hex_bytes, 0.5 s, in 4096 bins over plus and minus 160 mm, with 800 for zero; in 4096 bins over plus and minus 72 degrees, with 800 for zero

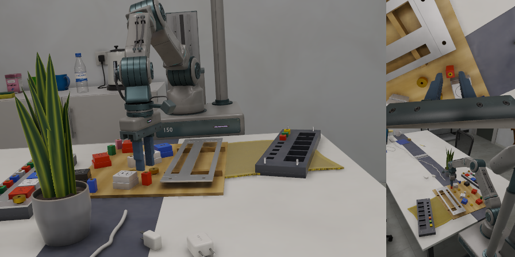R -138 292 944, 0 100 0, -47 0 -89, 31. Base. Camera 355, -2 22 98, 100 7 0

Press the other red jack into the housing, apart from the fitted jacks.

7F77EB90B800800800B84800800800
